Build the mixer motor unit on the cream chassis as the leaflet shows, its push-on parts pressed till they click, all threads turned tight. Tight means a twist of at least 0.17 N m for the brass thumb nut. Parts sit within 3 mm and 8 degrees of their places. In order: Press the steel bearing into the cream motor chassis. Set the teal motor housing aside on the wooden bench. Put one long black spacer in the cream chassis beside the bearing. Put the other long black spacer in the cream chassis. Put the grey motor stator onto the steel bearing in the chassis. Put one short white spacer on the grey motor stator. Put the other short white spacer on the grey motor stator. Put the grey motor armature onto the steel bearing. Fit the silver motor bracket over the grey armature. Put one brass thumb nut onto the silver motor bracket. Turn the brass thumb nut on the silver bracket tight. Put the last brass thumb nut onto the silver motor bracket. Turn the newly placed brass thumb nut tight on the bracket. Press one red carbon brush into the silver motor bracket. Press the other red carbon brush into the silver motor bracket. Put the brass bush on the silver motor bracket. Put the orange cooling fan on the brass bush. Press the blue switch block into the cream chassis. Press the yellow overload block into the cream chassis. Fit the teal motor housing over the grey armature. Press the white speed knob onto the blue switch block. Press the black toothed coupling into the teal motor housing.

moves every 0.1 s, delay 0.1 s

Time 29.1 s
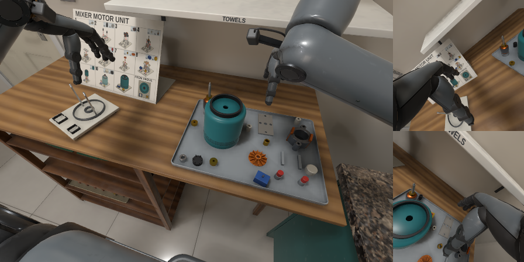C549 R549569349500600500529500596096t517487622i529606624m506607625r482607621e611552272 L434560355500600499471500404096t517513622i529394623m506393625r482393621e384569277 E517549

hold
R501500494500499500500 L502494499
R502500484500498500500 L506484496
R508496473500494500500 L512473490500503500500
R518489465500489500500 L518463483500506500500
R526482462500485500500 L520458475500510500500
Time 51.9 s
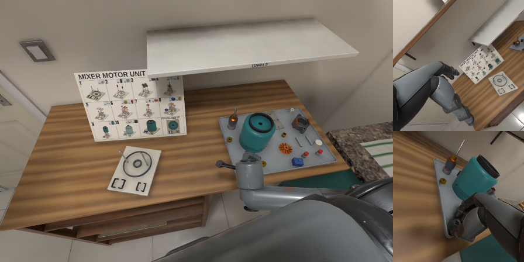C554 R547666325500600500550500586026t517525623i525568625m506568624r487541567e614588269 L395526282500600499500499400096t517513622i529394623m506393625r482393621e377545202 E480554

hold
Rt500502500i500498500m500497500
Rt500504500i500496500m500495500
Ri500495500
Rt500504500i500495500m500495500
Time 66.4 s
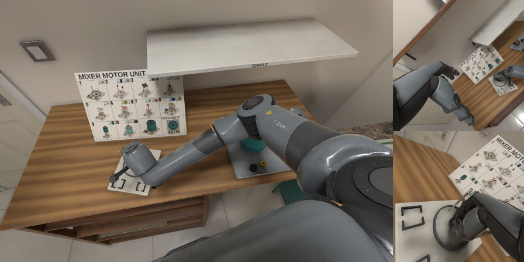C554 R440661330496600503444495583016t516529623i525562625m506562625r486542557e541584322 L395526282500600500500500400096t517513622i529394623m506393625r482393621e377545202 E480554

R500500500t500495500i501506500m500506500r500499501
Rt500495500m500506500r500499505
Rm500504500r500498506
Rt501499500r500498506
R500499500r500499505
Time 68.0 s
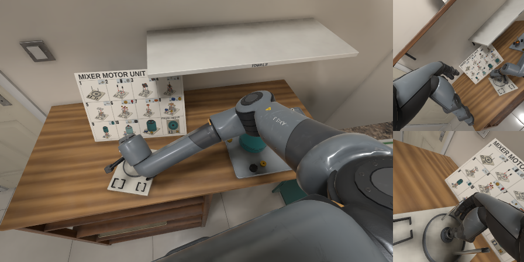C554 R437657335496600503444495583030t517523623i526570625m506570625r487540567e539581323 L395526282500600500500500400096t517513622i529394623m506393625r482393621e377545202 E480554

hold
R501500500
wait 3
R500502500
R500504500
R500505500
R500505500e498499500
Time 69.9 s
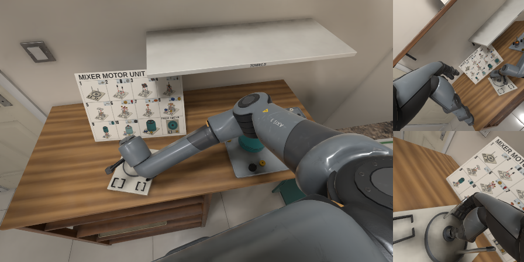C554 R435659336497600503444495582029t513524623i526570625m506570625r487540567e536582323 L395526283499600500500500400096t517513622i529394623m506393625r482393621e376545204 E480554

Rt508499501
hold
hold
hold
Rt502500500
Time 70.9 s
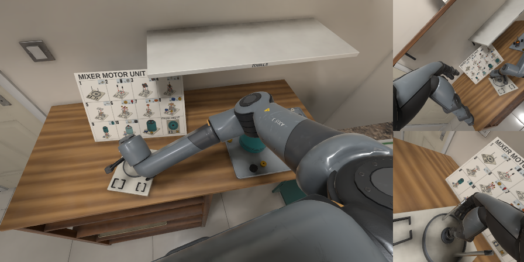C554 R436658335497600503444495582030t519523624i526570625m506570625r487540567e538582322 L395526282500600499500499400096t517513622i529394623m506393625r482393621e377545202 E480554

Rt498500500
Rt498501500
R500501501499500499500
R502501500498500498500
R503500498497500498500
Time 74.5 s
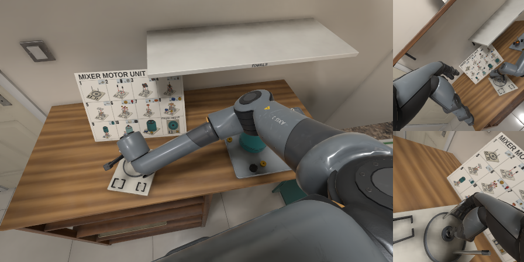C554 R436658335499600498443501582030t517524624i526570625m506570625r487540567e538581323 L395526282500600500500500400096t517513622i529394623m506393625r482393621e377545202 E480554

R502501500
R505501500501500500500
hold
R502500500
hold
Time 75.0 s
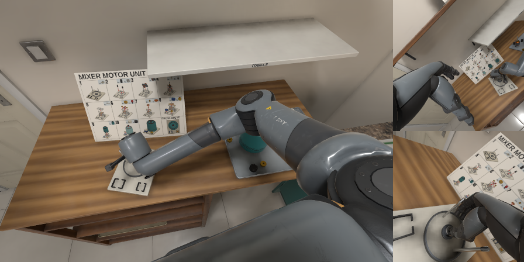C554 R438658334499600499443500582030t517523624i526570625m506570625r487540567e539581323 L395526282500600499500499400096t517513622i529394623m506393625r482393621e377545202 E480554

hold
hold
R500502500
R500504500
R500506500
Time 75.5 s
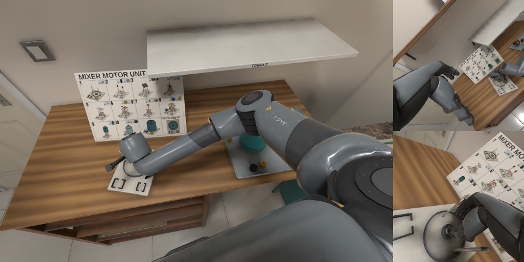C554 R438659335499600499443500582030t517523624i526570625m506570625r487540567e539581323 L395526282500600499500499400096t517513622i529394623m506393625r482393621e377545202 E480554

R500506500
R501507499
R501509499t501501500
R501511500
R501513500
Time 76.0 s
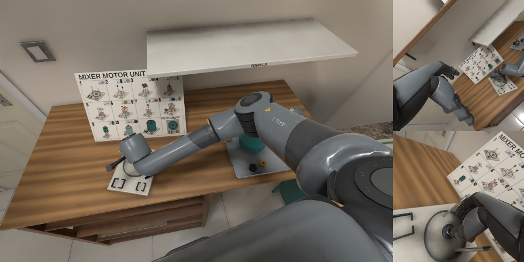C554 R437659335499600499443500582030t516524623i526570624m506570625r487540567e538582323 L395526283500600500500500400096t517513622i529394623m506393625r482393621e376545203 E480554

R501515500e497504497
R501517500t502501500
R501519501
R498502502500500500500t504501501
R499501502
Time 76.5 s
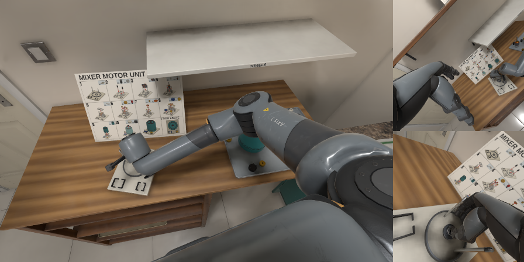C554 R436660336500600498443502582029t515524623i526570624m506570625r487540567e537582324 L395526283499600500500500400096t517513622i529394623m506393625r482393621e376546204 E480554

hold
Rt500499500
Rt500501500
hold
R500500500
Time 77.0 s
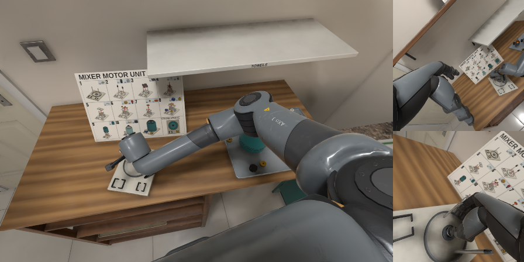C554 R437660335499600498443501582029t518524624i526570625m506570625r487540567e538582323 L395526282500600500500500400096t517513622i529394623m506393625r482393621e377545203 E480554

R500497501t499499500
R500494501
hold
R500497499
hold
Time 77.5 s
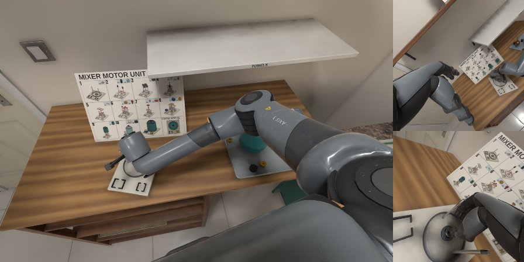C554 R437658335499600498443501582030t517524624i526570624m506570625r487540567e538581323 L395526282500600499500499400096t517513622i529394623m506393625r482393621e377545202 E480554

hold
hold
hold
hold
R499500500
hold
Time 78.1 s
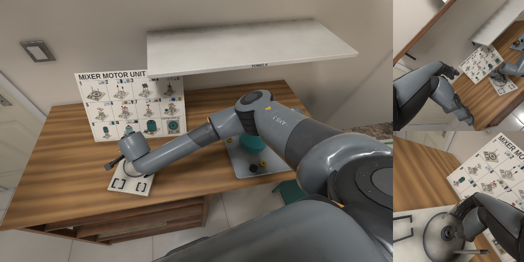C554 R437658335499600498443501582030t517524624i526570625m506570625r487540567e539581323 L396526282500600499500499400096t517513622i529394623m506393625r482393621e377545202 E480554

hold
hold
R501490500
R501479499t500497500i500503500m500503500
R504467495500502500500t500492500i501508500m500508500e506482509
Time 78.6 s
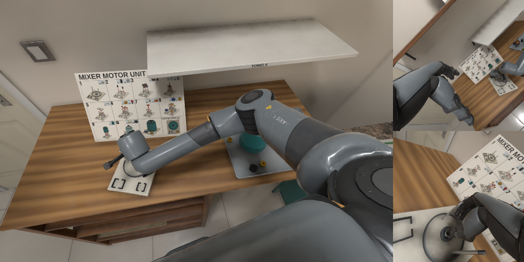C554 R437655335499600498443501582030t517524624i526570625m506570625r487540567e539580323 L396526282500600499500499400096t517513622i529394623m506393625r482393621e377545202 E480554

R510462491500505499500t500486500i501513500m500513500
R523464493500511499500t500483500i502516500m500517500
R537473497500516500500t500481500i502518500m500518500
R545484501500519500500t500481500i501515501m500518500
R548492505499520499500t500482498i502516499m500518500e531498500
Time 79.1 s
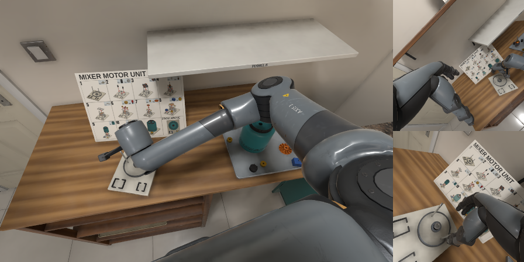C554 R448638333498600499459500591072t517503624i528591625m506591625r487540567e547574327 L395526282500600500500500400096t517513622i529394623m506393625r482393621e377545202 E480554

R548496508499520499500t500488498i501510499m500513500e531497499
R549497509500519499500i501508498e532498497
R549497509500519499500e532499495
R549497509500520499500e532497494
R550496510500520499500e532495493
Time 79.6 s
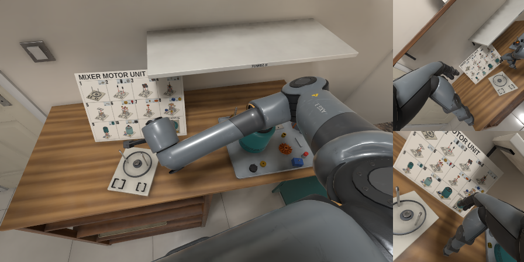C554 R474636337498600499493501600096t517488622i529606623m506607625r487540567e565573326 L395526282500600500500500400096t517513622i529394623m506393625r482393621e377545202 E480554

R552495511500519499500e533493491
R552494512500519499500e534492489
R552493513500520499500e533489488
R552493513499520499500e532486487
R551492513499519499500e531484486
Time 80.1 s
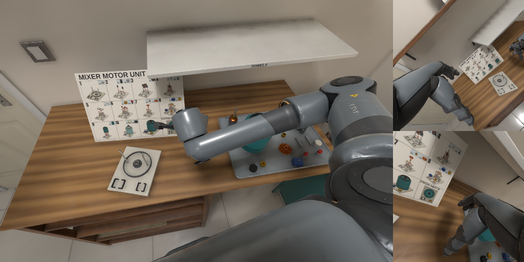C554 R501633344498600499529501596096t517488622i529606623m506607625r487540567e583569321 L395526282500600500500500400096t517513622i529394623m506393625r482393621e377545202 E480554

R550491512500519499500e529482485
R550490512500519499500
R550489511500519499500
R549489510500519499500
R548488510500519499500
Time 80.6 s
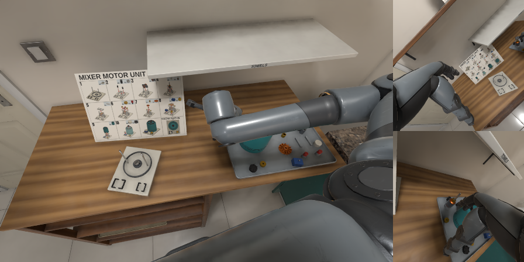C554 R528628350499600499561502580096t517488622i529606623m506607625r487540567e599559312 L395526282500600500500500400096t517513622i529394623m506393625r482393621e377546202 E480554

R547487510500519499500
R546488510500519499500
R546491510500519499500
R544497508500518499500e510480486
R540504507500516499500
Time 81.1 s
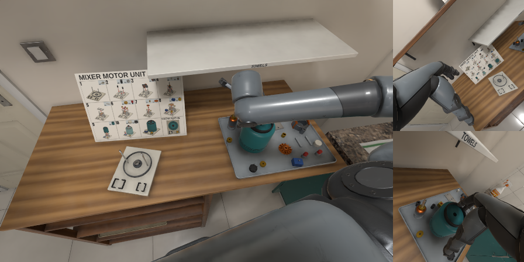C554 R553622356499600499585501553096t517488622i529606623m506607625r487540567e609547302 L395526282500600500500500400096t517513622i529394623m506393625r482393621e377546202 E480554

R527511505500511500500
R514515501500506500500
R504510500
R500503500500500499500
hold
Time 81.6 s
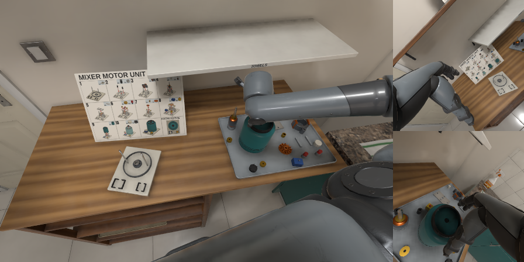C554 R563627357499600499591501541096t517488622i529606623m506607625r487540567e610545299 L395526282500600499500499400096t517513622i529394623m506393625r482393621e377545202 E480554

hold
hold
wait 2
R503506506
R505512512
R505514511
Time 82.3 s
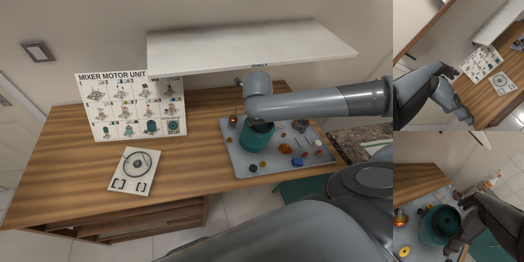C554 R563628358500600499591501541096t517488622i529606623m506607625r487540567e610546300 L395526282500600500500500400096t517513622i529394623m506393625r482393621e377545202 E480554

R502514507
R501514503
R500512500
R500507500501500500500
hold
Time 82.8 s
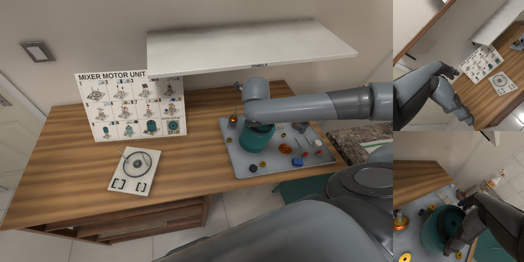C554 R565635362500600499591501541096t517488622i529606623m506607625r487540567e609550302 L395526282500600499500499400096t517513622i529394623m506393625r482393621e377545202 E480554

hold
Rt500502501i499493502m500497500
Rt500504501i499491501m500495499
Ri499492501m500496500
Rt500507501i500499500m500495500
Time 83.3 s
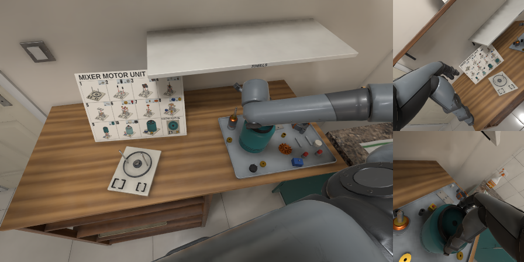C554 R565636362500600500591500541096t517489622i528600625m506604624r487540567e609551302 L395526282500600499500499400096t517513622i529394623m506393625r482393621e377545202 E480554

R500500499t500507502i500498501m500497501
Rt500516504i500493502m500492501r500500498
Rt501524505i499487502m500487501r500500497
Rt501525504i499486502m500485500
Rm500484501r500500497
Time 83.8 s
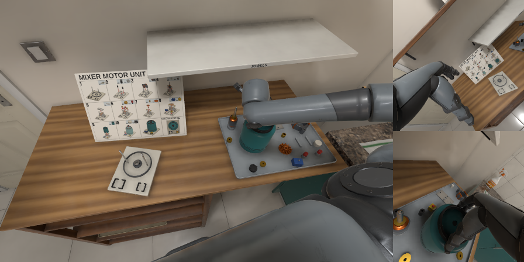C554 R565636362499600500591501541093t516492623i528599625m506605625r487540564e609550302 L395526282500600500500500400096t517513622i529394623m506393625r482393621e377545202 E480554

Rr500500497
hold
Rr500500497
hold
R500498500
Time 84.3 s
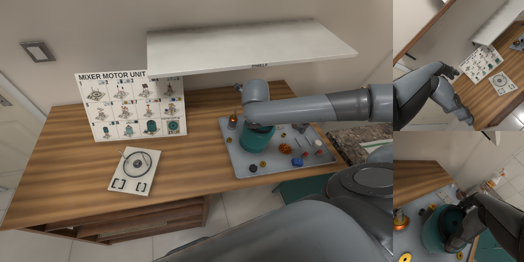C554 R565636361500600500591500541092t516493624i528599625m506604625r487540560e609550302 L395526282500600499500499400096t517513622i529394623m506393625r482393621e377545202 E480554

R500491500r500501498
R499480499
R494468495500499500500
R486461491500496500500r500501498
R472469487500492500500
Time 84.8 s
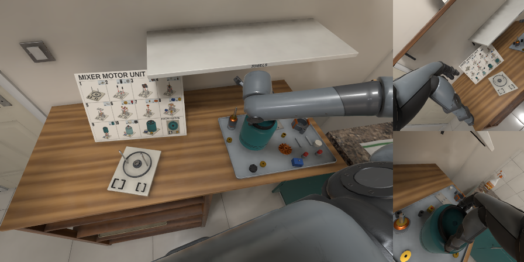C554 R563626360499600500591501542092t516493624i528599625m506604625r487541558e610547300 L395526282500600499500499400096t517513622i529394623m506393625r482393621e377545202 E480554

R459483485500489500500
R452497486500487500500e487516518
R450505489500486500500e482519522
R449508491500484500500
R448507491500483501500
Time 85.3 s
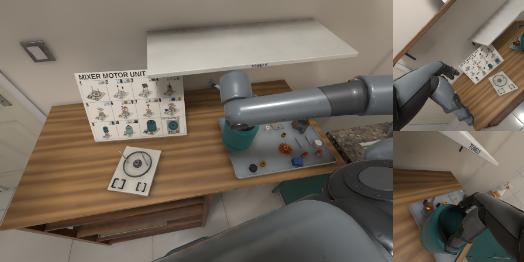C554 R540621353500600500579500562092t516493624i528599625m506604625r487542556e605550306 L396526282500600499500499400096t517513622i529394623m506393625r482393621e377546202 E480554

R448506490499483501500
R449503489500483500500
R450502485500483500500e471517519
R452503481500483501500e471512517
R461512480500486501500
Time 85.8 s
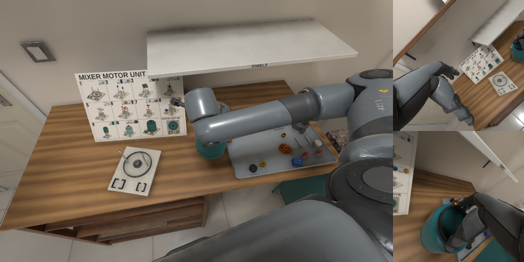C554 R513624346500600500555500583092t516493624i528599625m506604625r487542556e590562318 L395526282500600499500499400096t517513622i529394623m506393625r482393621e377545202 E480554

R471522481500489500500
R484523487500494500500
R494518492
R500510496
Rt503523503i499487502r500501500
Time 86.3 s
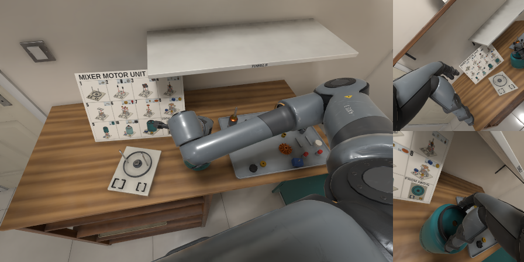C554 R502634339500600500544500590092t516493624i528599625m506604625r487542556e581570321 L396526282500600499500499400096t517513622i529394623m506393625r482393621e377545202 E480554

R500499500
hold
hold
hold
hold
hold
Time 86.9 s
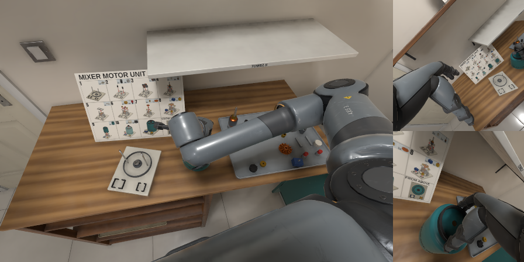C554 R502634339500600500544500590092t517492624i528598625m506604625r486543556e581571321 L395526282500600499500499400096t517513622i529394623m506393625r482393621e377545202 E480554

Rt500523503
R500499499
hold
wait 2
R500502500
R500504500500499500500
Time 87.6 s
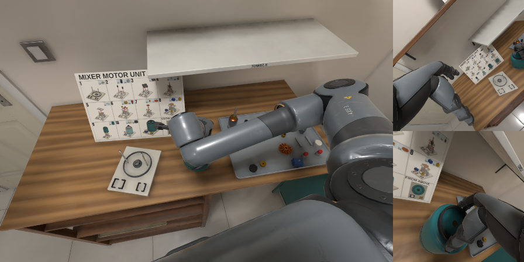C554 R502634339500600500544500590092t516492623i528598625m506604625r486543556e581571321 L395526282500600499500499400096t517513622i529394623m506393625r482393621e377545202 E480554

R501505499
R501505499
R500505499
R500505499
R500505500
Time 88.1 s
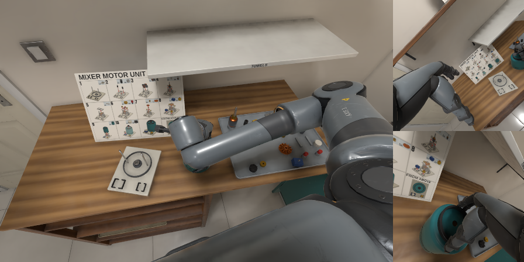C554 R502636339500600500543500590092t516492623i528598625m506604625r486543556e581572321 L395526282500600499500499400096t517513622i529394623m506393625r482393621e377545202 E480554

R501499500
hold
Rt503523504
hold
hold
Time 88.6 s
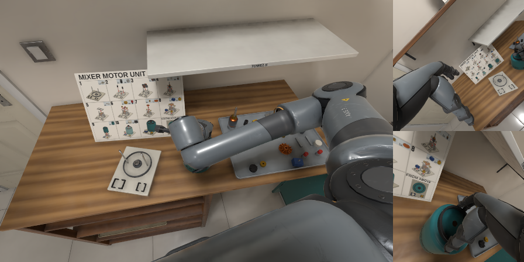C554 R502636338500600500543500590092t516492623i528598625m506603625r486543556e581572320 L395526282500600499500499400096t517513622i529394623m506393625r482393621e377545202 E480554

hold
Rt501513503i500493501m500492500
Rt500501500i500499500m500499500
Rt500499500i500501500m500501500
Rt500499499i500502500m500502500
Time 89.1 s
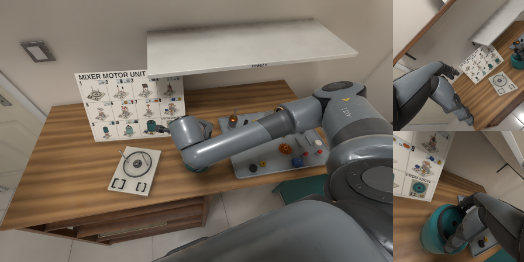C554 R502636339500600500543500590094t517490623i528599625m506603625r486543556e581572321 L395526282500600499500500400096t517513622i529394623m506393625r482393621e377545202 E480554

Rt500499499i500502500
hold
Rt500499500
Rm500499500
hold
Ri500503499m500500499r500499503
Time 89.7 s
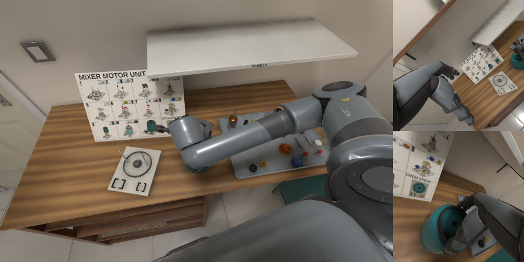C554 R502636339500600500543500590096t517489622i529601625m506605625r486543556e581572321 L395526282500600500500500400096t517513622i529394623m506393625r482393621e377545202 E480554

Ri500504499m500501500r500498506
Rt500499500r500497507
Rm500501500r500498506
Rr500500505
Rr500500503
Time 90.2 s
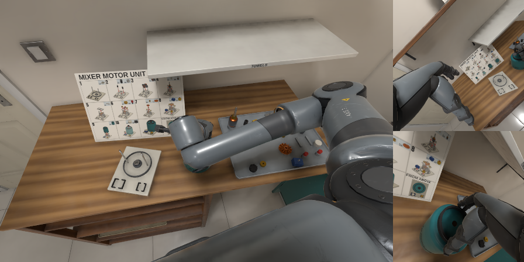C554 R502636339500600500543500590096t516488622i529605624m506606625r487540563e581572321 L395526282500600500500500400096t517513622i529394623m506393625r482393621e377545202 E480554

R500494500
R500484500t500501500i500499500r500500501
R505474505t500506502i499490501m500494500
R513467512500501500500t500510501i499485501m500488500
R525472519500502500500t500514501i499486500m500488500
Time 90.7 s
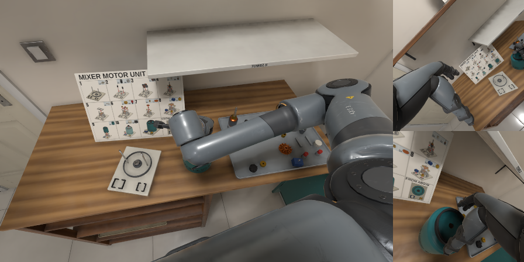C554 R503630339500600500543500590096t517489623i529602624m506605625r487540567e582569321 L395526282500600499500499400096t517513622i529394623m506393625r482393621e377545202 E480554

R537484524500503500500t500513500i499488500m500488500e533473486
R546497525t500510500i499488500m500488500e535473480
R549505525t500512500i499487500m500488500e536476475
R549510523500497500500t500513500i499488500m500488500e532476473
R548510523500494500500t500511500i499488500m500488500
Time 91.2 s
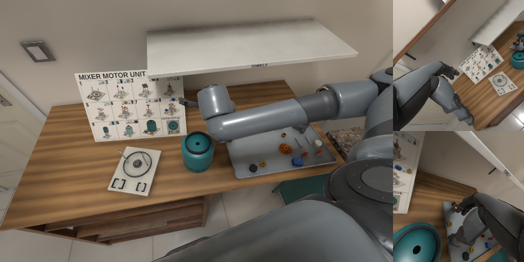C554 R522624352500600500546501589058t517508624i527580625m506585625r487540567e599556312 L395526282500600500500500400096t517513622i529394623m506393625r482393621e377545202 E480554

R548511522500491500500t500510500i499490500m500488500
R548512522500489501500t500509500i500495500m500489500
R546515525500489501500t500509500i500497500m500495500
R542520528500490500500t500503500m500496500
R534527531501491500500t500504500
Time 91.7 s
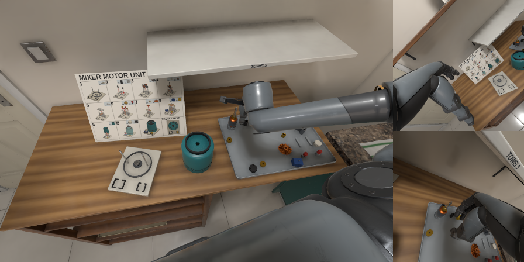C554 R548631365499600499531501595028t517523624i525568625m506568625r487540567e612544298 L395527282500600500500500400096t517513622i529394623m506393625r482393621e377546202 E480554

R526533533501493500500t501505499i500496499m500496499r500500499
R519538530500495500500t500502500i500499500m500499500r500499500
R514541524500497501500r500499500
R508536515r500500501
R504527507501500500500i500501500r500501500e494517507
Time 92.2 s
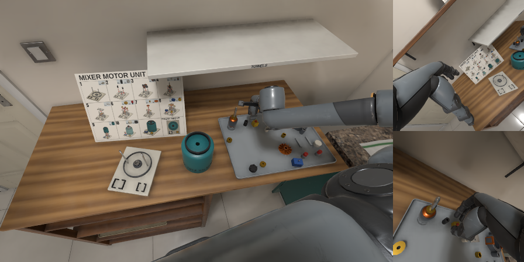C554 R561648380499600499519501598021t517528624i525565625m506566625r487540567e610552300 L395527282500600500500500400096t517513622i529394623m506393625r482393621e377546202 E480554

R501516503e495509506
hold
hold
hold
hold
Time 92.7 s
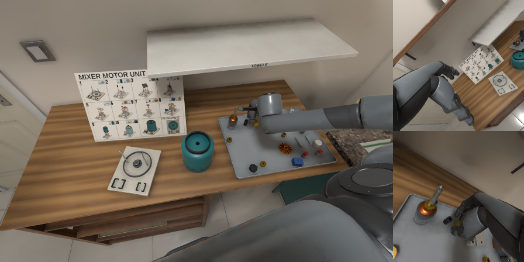C554 R563656383499600500519501598022t517527624i525566625m506566625r487541567e609556302 L395526282500600500500500400096t517513622i529394623m506393625r482393621e377545202 E480554

R496506506
R493512511
R493515510
R495515506
R498515503
